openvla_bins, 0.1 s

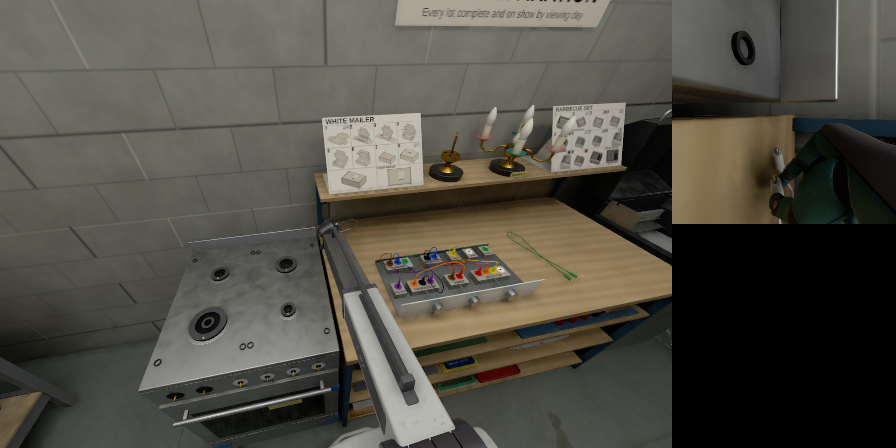R -6 50 1239, 53 32 79, -64 -46 62, 0, tips 14 41 122, 16 63 122, 6 35 77, -8 29 67, -17 31 58. Base. Camera 825, 0 -79 -61

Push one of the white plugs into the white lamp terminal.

129 128 123 128 128 128 0 128 128 128 128 128 128 128 128 128 128 128 128 128 128 128 128 128 128
